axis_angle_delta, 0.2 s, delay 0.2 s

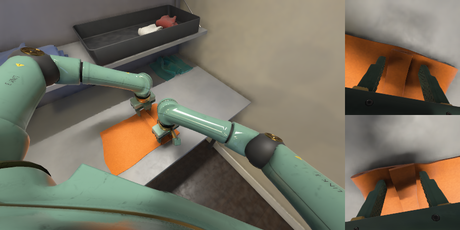R 374 134 27, 0 13 -99, -83 55 7, 56. L 483 291 28, 5 17 -98, 84 -54 -6, 56. Base. Head 17 54. Camera 135 22 566, 56 17 -81, 30 -96 0

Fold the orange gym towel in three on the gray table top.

right position: -1.3 1.0 -0.1
left position: -1.3 0.9 0.0; rotation: -0.21 0.90 -0.39 0.1
base: 0.0 0.0 0.0
